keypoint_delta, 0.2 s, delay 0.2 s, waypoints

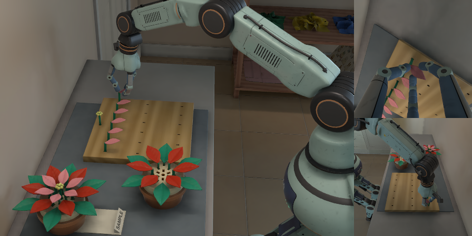R -168 884 1387, -16 99 0, 99 16 -5, 23, tips 0 -15 147, 19 12 147, -18 10 147. Base. Camera 976, 1 59 81, 100 -2 0

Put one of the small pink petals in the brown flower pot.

R500498500514502499486498501t500500500i496499499m503499499 B499500500
